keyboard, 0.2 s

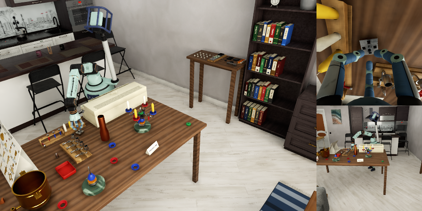R -760 1159 1608, -1 100 -1, 43 0 -90, 27, tips 0 -22 147, 18 11 147, -18 11 147. Base. Camera 1230, -3 52 85, 100 6 0

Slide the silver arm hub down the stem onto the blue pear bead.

> f7 s1
